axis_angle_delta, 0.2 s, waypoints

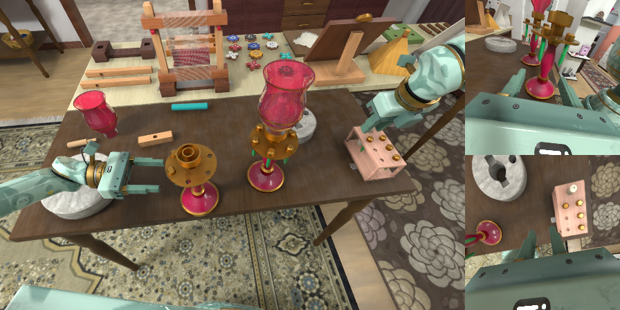R 564 -291 193, 27 6 -96, 26 -96 2, 27. L 410 235 111, 16 -98 -11, -99 -17 0, 66. Base. Camera 137 9 598, 59 7 -80, 12 -99 0

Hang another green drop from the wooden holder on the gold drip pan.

right position: 3.5 -3.3 -2.8; rotation: 0.07 -0.29 -0.95 6.9
left position: 0.0 0.0 0.0
base: 0.0 0.0 0.0
